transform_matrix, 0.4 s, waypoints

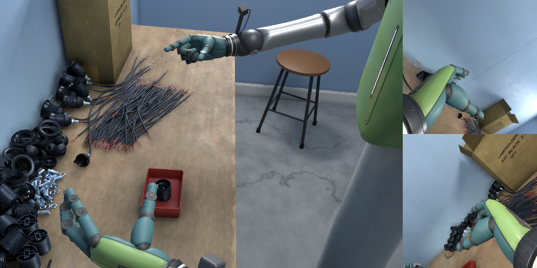R 543 -223 237, 30 95 -1, 95 -30 -7, 64, tips 15 -8 124, 15 98 126, 6 44 74, -10 40 66, -22 39 59. L 473 353 290, 50 -85 17, -85 -52 -8, 96, tips 15 12 123, 21 -106 124, 4 -106 125, -13 -107 122, -28 -104 102. Camera 270 709 714, 17 -77 -61, -96 -26 6
right matrix: 0.071 0.952 0.297 0.543 -0.016 -0.296 0.955 -0.223 0.997 -0.072 -0.006 0.237; gripper: 0.064; thumb: 0.015 -0.008 0.124; index: 0.015 0.098 0.126; middle: 0.006 0.044 0.074; ring: -0.010 0.040 0.066; little: -0.022 0.039 0.059
left matrix: -0.160 -0.851 0.500 0.473 0.107 -0.518 -0.849 0.353 0.981 -0.082 0.173 0.290; gripper: 0.096; thumb: 0.015 0.012 0.123; index: 0.021 -0.106 0.124; middle: 0.004 -0.106 0.125; ring: -0.013 -0.107 0.122; little: -0.028 -0.104 0.102

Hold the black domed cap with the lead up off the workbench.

right matrix: 0.077 0.964 0.254 0.604 0.342 -0.265 0.901 -0.149 0.936 0.017 -0.351 0.195; gripper: 0.057; thumb: 0.015 -0.004 0.125; index: 0.016 0.097 0.126; middle: 0.006 0.043 0.074; ring: -0.010 0.040 0.067; little: -0.021 0.039 0.059
left matrix: -0.160 -0.851 0.500 0.473 0.106 -0.518 -0.849 0.353 0.981 -0.082 0.173 0.290
